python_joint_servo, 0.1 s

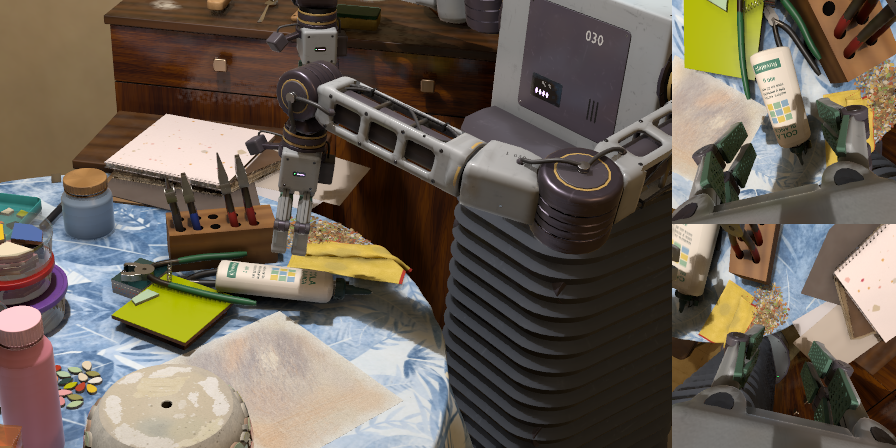R joints 76 78 -62 133 98 -103 80, 397 -298 978, 0 -1 -100, -42 -91 1, 60. L joints 79 10 -78 83 74 -93 34, 568 -98 887, 9 -7 -99, -59 -80 0, 88. Torso joints 254. Camera 1283 1019 1659, -50 -71 -50, -82 56 3
right.servo_j([1.333, 1.358, -1.082, 2.314, 1.704, -1.798, 1.393])
right.gripper.move(0.060)
left.servo_j([1.375, 0.168, -1.362, 1.448, 1.292, -1.626, 0.601])
left.gripper.move(0.088)
torso.move(0.254)

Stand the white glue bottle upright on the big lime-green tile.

left.servo_j([1.359, 0.165, -1.373, 1.440, 1.278, -1.609, 0.598])
